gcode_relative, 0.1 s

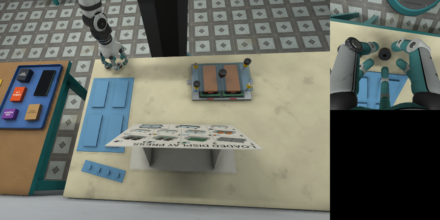R 363 -218 34, 0 0 -100, 72 69 0, 50, tips 0 -33 147, 31 -10 146, 20 27 146, -20 27 147, -31 -10 147. Base. Camera 930 109 739, -39 -10 -92, -3 99 -10

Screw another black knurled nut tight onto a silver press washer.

G91 G1 X0.4 Y-0.1 Z-4.8 A0.0 B0.0 C0.0 S50.2
